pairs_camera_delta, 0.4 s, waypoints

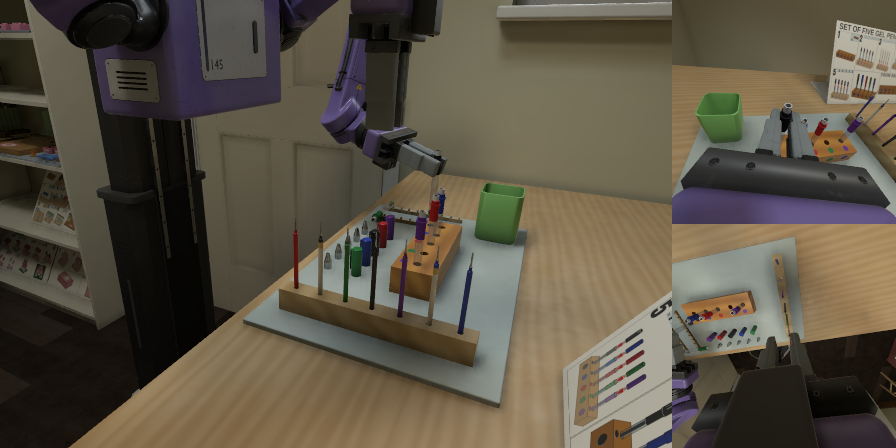R 51 -112 446, -2 93 37, -42 33 -85, 20. L 169 -100 731, 73 49 -47, -65 29 -71, 14. Base. Camera 333, 2 -93 -37

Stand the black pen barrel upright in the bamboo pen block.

R: position x=+0 y=+0 z=+0 | L: position x=+18 y=+18 z=-10 rotation rx=-1.2 ry=+0.3 rz=+0.3 grip=-14 | base forward=+0 left=+0 turn_left=+0.0
